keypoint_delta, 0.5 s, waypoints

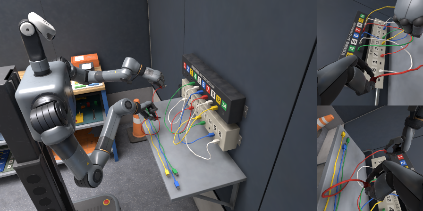R -52 750 1029, 61 79 0, 31 -24 92, 2, tips 16 33 123, 25 59 125, 6 45 64, -13 42 57. L -10 654 1211, 45 80 40, -84 23 48, 2, tips 15 -34 123, 25 -60 124, 6 -45 64, -14 -42 57. Base. Camera 870, -2 55 84, 100 4 0

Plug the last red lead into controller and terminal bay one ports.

R574497574501497548489499541t504514495i499486494m500500500r500499500 L524450542536500455521501451t505487496i499512495m500500500r500500500 B500500500
